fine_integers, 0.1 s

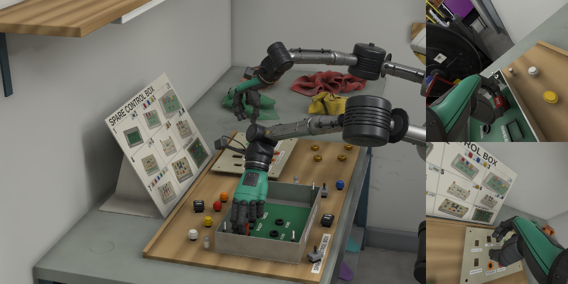R 659 -39 187, 0 -1 -100, 88 -48 1, 26, tips 15 26 124, 24 68 125, 6 67 125, -10 40 66, -21 39 60. L 568 334 52, 1 3 -100, -1 -100 -3, 22, tips 15 -29 123, 24 -65 125, 7 -65 124, -10 -43 56, -22 -41 51. Base. Camera 162 1781 898, 29 -88 -38, -95 -31 -2
65859,-3899,18675,26912,16055,0,2633,1491,2618,12413,2416,6781,12549,619,6720,12495,-969,4029,6571,-2144,3898,5969,56813,33417,5228,-31155,148,-218,2152,1458,-2859,12342,2439,-6496,12462,691,-6524,12441,-993,-4264,5575,-2196,-4130,5071,0,0,0

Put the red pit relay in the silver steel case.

66128,-3794,18557,26913,16054,-43,2581,1512,2698,12365,2437,6762,12549,622,6714,12497,-973,4038,6538,-2124,3891,5966,56706,33396,3194,-31198,198,5,652,1881,-6248,10952,2153,-4698,11866,527,-4827,11748,-1042,-4237,5604,-2164,-4130,5061,-1,-3,0
